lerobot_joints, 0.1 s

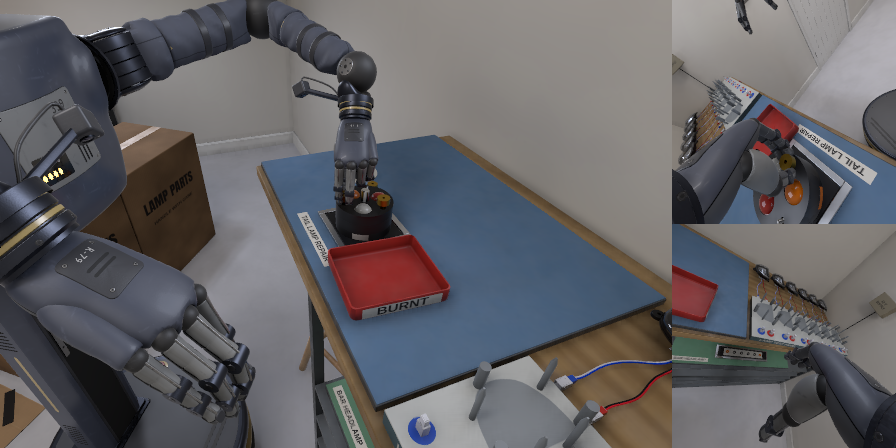R joints 69 70 -45 136 70 -95 58, 430 -262 208, 0 0 -100, 100 0 0, 96, tips 15 -12 123, 21 106 124, 4 106 125, -13 107 122, -28 104 102. L joints 106 56 -114 100 126 -53 -53, 502 197 105, -1 0 -100, -14 99 1, 16, tips 14 -31 124, 24 -61 125, 6 -62 125, -10 -41 57, -22 -41 52. Torso joints 692. Base. Camera 595 -430 497, -14 79 -59, 98 18 1
{"right_j1.pos": 68.7, "right_j2.pos": 69.7, "right_j3.pos": -44.5, "right_j4.pos": 136.2, "right_j5.pos": 70.2, "right_j6.pos": -94.9, "right_j7.pos": 58.0, "right_grip.pos": 100, "right_thumb_x.pos": 15.0, "right_thumb_y.pos": -12.0, "right_thumb_z.pos": 123.1, "right_index_x.pos": 21.1, "right_index_y.pos": 105.7, "right_index_z.pos": 124.2, "right_middle_x.pos": 4.0, "right_middle_y.pos": 106.3, "right_middle_z.pos": 125.3, "right_ring_x.pos": -12.5, "right_ring_y.pos": 106.7, "right_ring_z.pos": 121.6, "right_little_x.pos": -28.1, "right_little_y.pos": 104.4, "right_little_z.pos": 102.2, "left_j1.pos": 106.3, "left_j2.pos": 56.2, "left_j3.pos": -113.9, "left_j4.pos": 100.4, "left_j5.pos": 126.4, "left_j6.pos": -52.7, "left_j7.pos": -52.8, "left_grip.pos": 17, "left_thumb_x.pos": 14.3, "left_thumb_y.pos": -30.6, "left_thumb_z.pos": 123.8, "left_index_x.pos": 23.9, "left_index_y.pos": -60.8, "left_index_z.pos": 125.5, "left_middle_x.pos": 5.8, "left_middle_y.pos": -62.3, "left_middle_z.pos": 125.1, "left_ring_x.pos": -9.8, "left_ring_y.pos": -41.3, "left_ring_z.pos": 57.1, "left_little_x.pos": -21.6, "left_little_y.pos": -41.4, "left_little_z.pos": 52.1, "t1.pos": 692.1, "forward.pos": 0.0, "left.pos": 0.0, "turn_left.pos": 0.0}

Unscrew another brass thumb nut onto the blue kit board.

{"right_j1.pos": 68.6, "right_j2.pos": 69.7, "right_j3.pos": -44.6, "right_j4.pos": 136.2, "right_j5.pos": 70.1, "right_j6.pos": -94.8, "right_j7.pos": 58.0, "right_grip.pos": 100, "right_thumb_x.pos": 14.9, "right_thumb_y.pos": -12.0, "right_thumb_z.pos": 123.1, "right_index_x.pos": 21.1, "right_index_y.pos": 105.6, "right_index_z.pos": 124.3, "right_middle_x.pos": 3.9, "right_middle_y.pos": 106.3, "right_middle_z.pos": 125.3, "right_ring_x.pos": -12.6, "right_ring_y.pos": 106.7, "right_ring_z.pos": 121.6, "right_little_x.pos": -28.2, "right_little_y.pos": 104.3, "right_little_z.pos": 102.2, "left_j1.pos": 116.2, "left_j2.pos": 57.9, "left_j3.pos": -125.6, "left_j4.pos": 109.9, "left_j5.pos": 111.9, "left_j6.pos": -38.4, "left_j7.pos": -21.7, "left_grip.pos": 1, "left_thumb_x.pos": 16.7, "left_thumb_y.pos": -45.5, "left_thumb_z.pos": 119.8, "left_index_x.pos": 22.2, "left_index_y.pos": -52.7, "left_index_z.pos": 123.1, "left_middle_x.pos": 6.3, "left_middle_y.pos": -54.2, "left_middle_z.pos": 121.8, "left_ring_x.pos": -10.6, "left_ring_y.pos": -42.0, "left_ring_z.pos": 55.9, "left_little_x.pos": -21.5, "left_little_y.pos": -41.9, "left_little_z.pos": 50.9, "t1.pos": 692.4, "forward.pos": 0.0, "left.pos": 0.0, "turn_left.pos": 0.0}
